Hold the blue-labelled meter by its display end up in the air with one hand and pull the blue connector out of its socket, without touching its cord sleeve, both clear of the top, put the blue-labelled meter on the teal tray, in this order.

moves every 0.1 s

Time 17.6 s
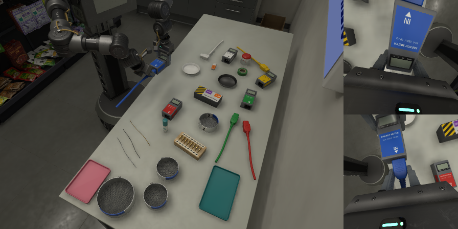C551 R471699478535580548582499443033e386636453 L487701505500600500419500558060e505611560

R491500487 L508499510
R488501483 L511499513
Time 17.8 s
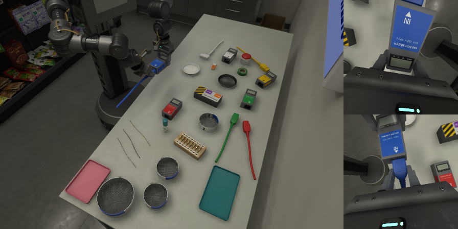C551 R471699478534580549583499444033e385635453 L487701505500600499419500558060e505611560

R485501479 L513500516
R483501476 L515500519
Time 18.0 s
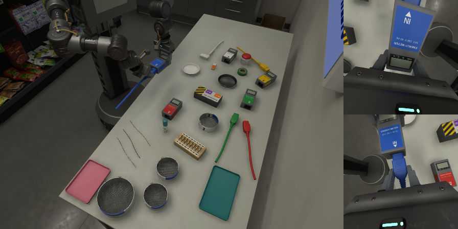C551 R468700474534581548582500443033e384635453 L490702508501600500418500558060e507611562

R490497485 L508498512
R494499493
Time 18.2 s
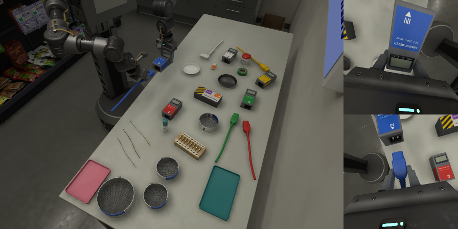C551 R466699471534581548582499443033e382634452 L491701510500600500418500558060e510611565

hold
hold
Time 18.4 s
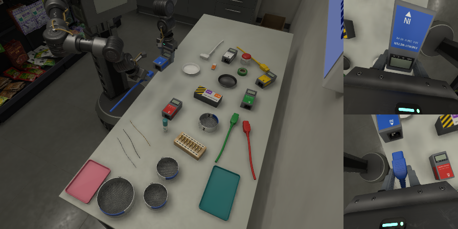C551 R465699470534581548582500443033e381634452 L492701511500600500418500558060e511611565

hold
R502511501 L507499508500498500500
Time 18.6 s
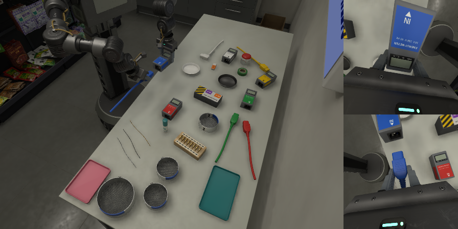C551 R465699470534581548582500443033e381634452 L492701511500600500418500558060e510611565

R504525502 L514499516500496500500
R506537503 L521499521499494500500
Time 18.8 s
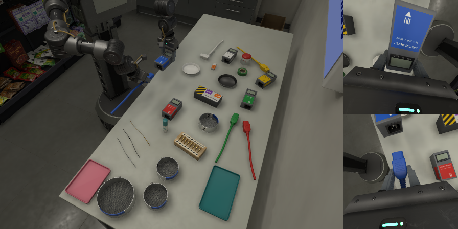C551 R466704470534581548582500443033e383637453 L494701514500600500417500555060e513611568

R508542502 L524499524500493500500
R507547502 L527499527500491500500e519492525
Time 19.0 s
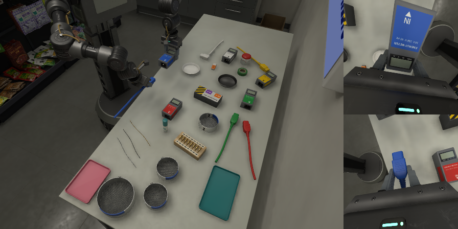C551 R467713471534581548582500443033e385642454 L499701519500600500414501551060e518611573

R505547502 L529499529500491500500e519487529
R502543501500501499500 L530498530500491501500
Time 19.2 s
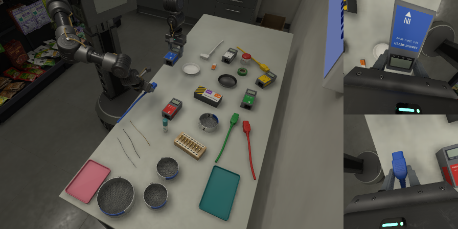C551 R469724471534581548582500443033e389647456 L505701525501600500411501545060e522608579

R501536501 L531498529500491501500
R500527500 L533498529500490500500
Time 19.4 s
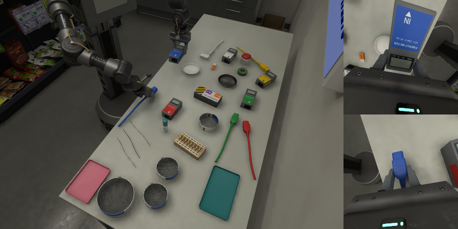C551 R469732471535580548582500442033e390652458 L512701531500600500408500539060e526608586

R500519500 L533499528500490500500
R499510500 L532499528500491500500
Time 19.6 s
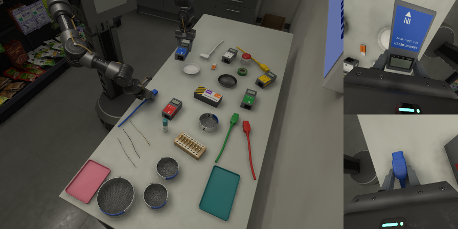C551 R469736471535580548582499442033e391654460 L519701537500600500405500532060e529608592

R499503500500500500525 L531499529500491500500
L530499529500491500500
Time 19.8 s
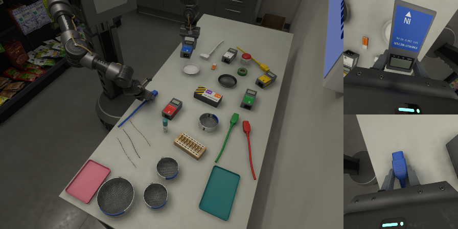C551 R469737471535580548582499442033e391654460 L526701543500600500403500526060e532608599

L529499530500491500500
L529499531500490499500
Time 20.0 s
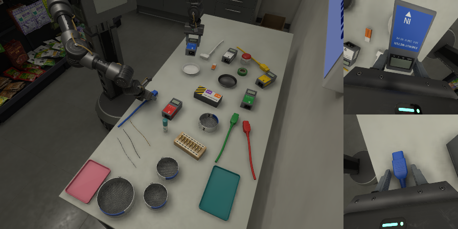C551 R469737471535580548582499442058e391654460 L532701549500600500402500519060e535609606

L529499531500490499500e508498532
L528498531499491500500e506497530
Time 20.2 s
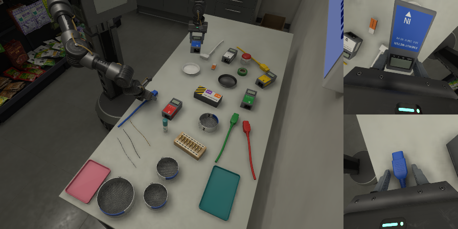C551 R469737471535580548582499442058e391654460 L538701556500600500401500512060e536609613

R499498500 L527498531499491500500
R498488497 L526499533500491500500
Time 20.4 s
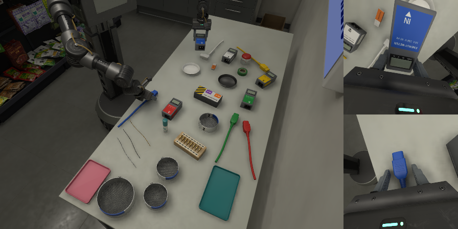C551 R469737471535580548582499442058e391654460 L544701563500600499400500505060e538608619

R496475494 L527499534500491500500
R495464493 L527498533500491500500
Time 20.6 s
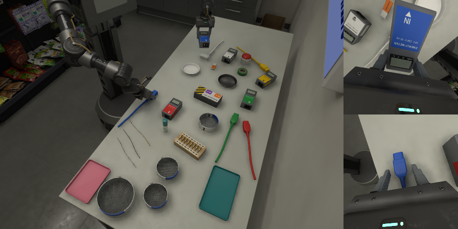C551 R468732470535581548582499442058e389651458 L549701570500600500400500499060e538609626

R494458493 L527498532500490499500
R494454493 L527498531500490499500
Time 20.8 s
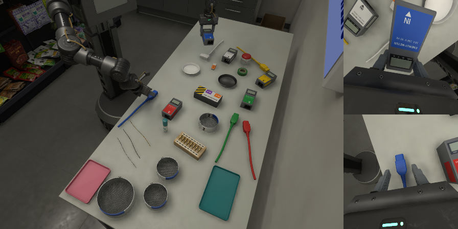C551 R467723469535581548582499442058e387646456 L555701577500600500400500491060e539610632

R494454494 L528499530500491500500
R496456495 L526499528500492500500
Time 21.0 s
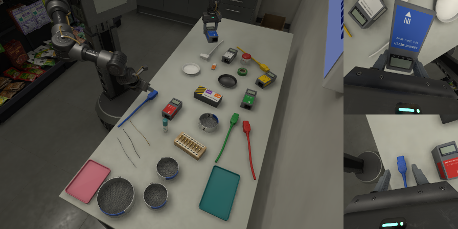C551 R466713467535581548581499442058e384641453 L561701583500600500401500484060e539610636

R497458495 L523499524500493499500
R497464497 L518499519500494499500
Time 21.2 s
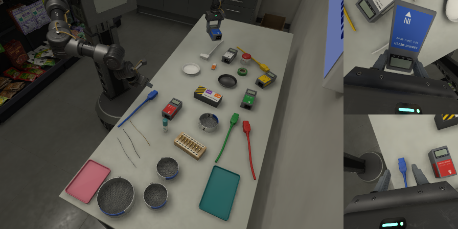C551 R465704466535581548581499442058e383636452 L566701589500600500402500479060e539611640

R497471497 L514499515500495500500
R498485498 L508499508
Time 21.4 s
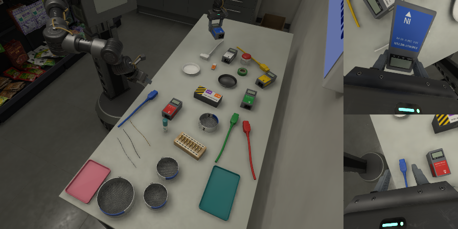C551 R465698466535581548582499442058e382632452 L569701592500600500403500475060e539612641

R500495499
R500500500
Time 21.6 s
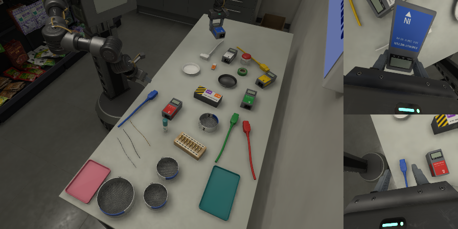C551 R465697465535581548582499442058e382631452 L570701593500600500403500475060e539612641

hold
hold
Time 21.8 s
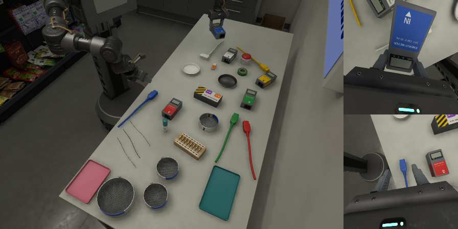C551 R465697465535581548582500442058e382631452 L570701593500600500403500475060e539612641

hold
L499498500
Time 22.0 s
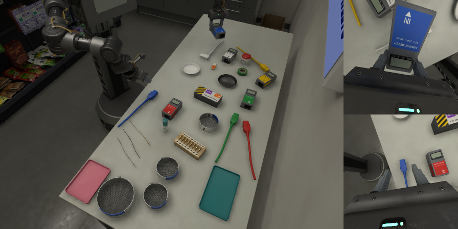C551 R465697465535581548582499442058e382631452 L570701593500600500403500475060e539612641

L499498500
hold
hold
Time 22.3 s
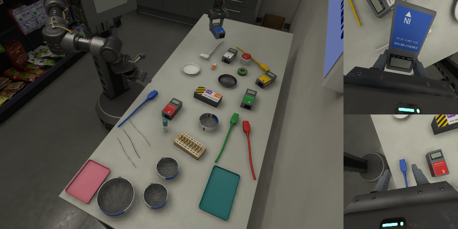C551 R465697465535581548582500442058e382631452 L570700593500600500403500475060e539612642

B502500498
B506500490
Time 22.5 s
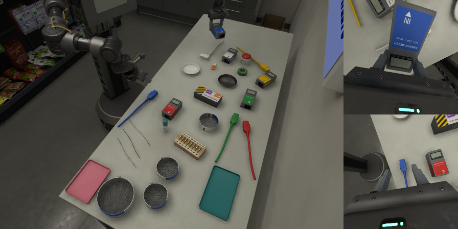C551 R464697465535581548581499442058e382631452 L570700592500600500403500475060e539612641

B513500479
L500499497 B520499468
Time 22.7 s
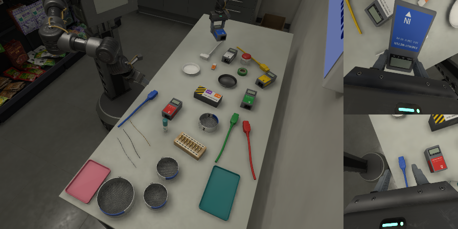C551 R461696460537581546579499439058e379631450 L572700583500600499402500479060e542612635

L500500496500500500500 B526499458
R499502496 B532499450
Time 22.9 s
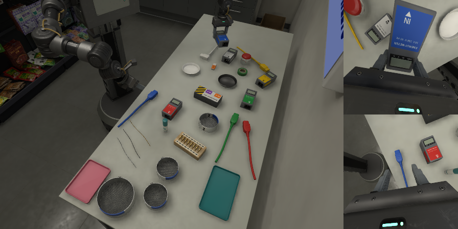C551 R456697450540581544575499433058e373631447 L574700565500600500401500486060e547612621

L499499498 B537498442
B542498434
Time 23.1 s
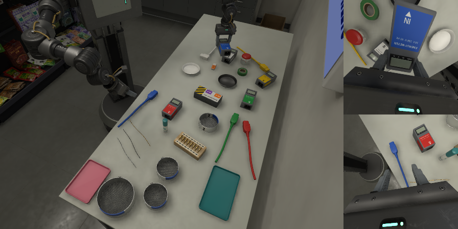C551 R447697438544581540568499427058e365631442 L576701540500600499400500496060e554612601

R498500499 B545497430
L499499498 B547497425
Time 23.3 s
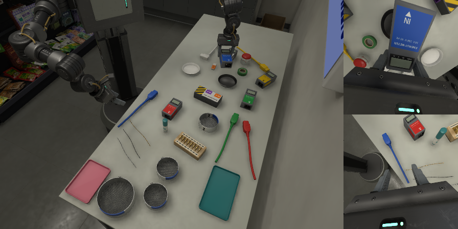C551 R435697424548581535559500420058e355631438 L575701512500600499400500507060e560612575

B548496423
B550496422
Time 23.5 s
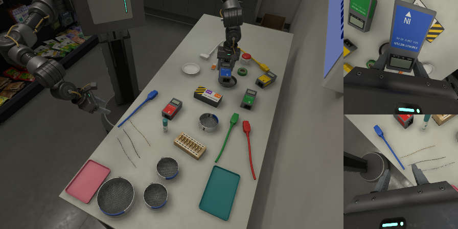C551 R420697412552581529549500413058e342631435 L570701481500600500402500519060e562612547

B550496423
B548497426
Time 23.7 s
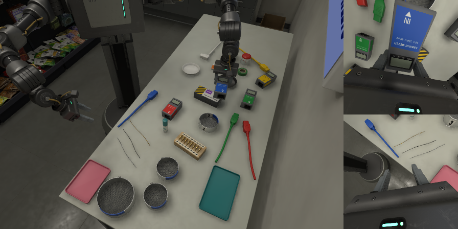C551 R405697400555581523539500408058e330631433 L562701452500600500405500530060e562612518

B546497428
B542497433
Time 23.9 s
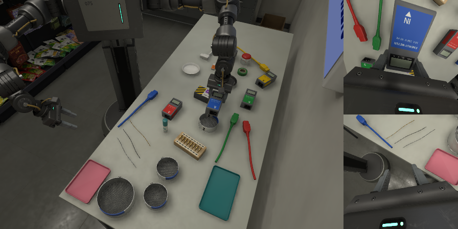C551 R390697392557581517529500404058e319631433 L551701427500600500408500540060e558612491

B539497438
R499499501 B533498448
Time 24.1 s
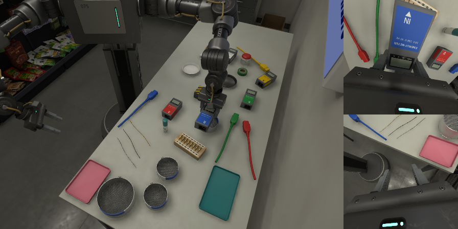C551 R376697386558580511519500402058e308631434 L540701406500600500413500548060e553612468

L500498502499500500500 B528498458
B522499467
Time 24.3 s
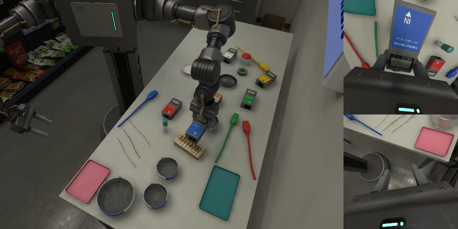C551 R366697383559580508513500401058e302631435 L531701392500600500416500554060e547612452

R502498502 L502498503 B515499477
B508499487
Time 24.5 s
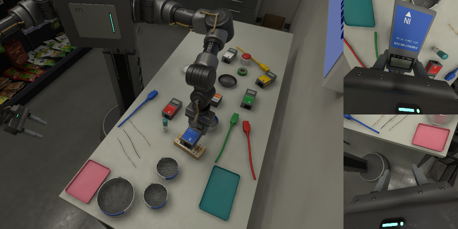C551 R362697381559580506511500401058e298631435 L527701387500600500417500556060e544612444

R502498502 L502498503 B506499494
B514499498
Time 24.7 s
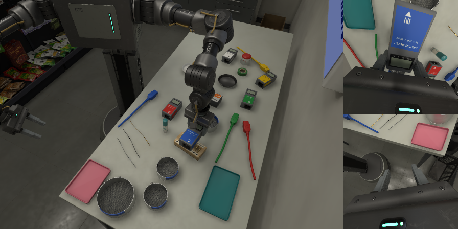C551 R362696381559580505510499401058e297631435 L527700386500600499418500557060e544612442

B528499499
B541499502
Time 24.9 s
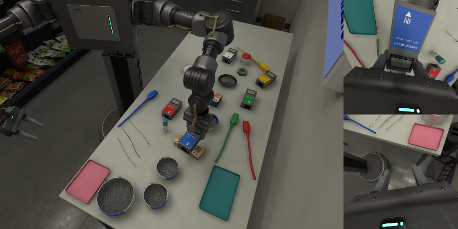C551 R360695375559581504509499400058e296631430 L525699378500600498418501557060e543612435

B549500505
B551500505
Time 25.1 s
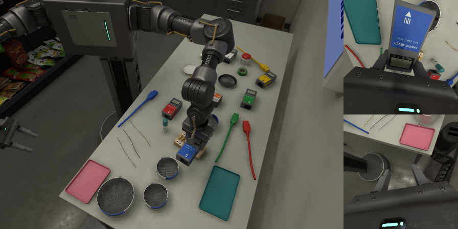C551 R359697362559580505510500400058e295631419 L524701366500600499418500557060e542612425

B547500503
B537500503
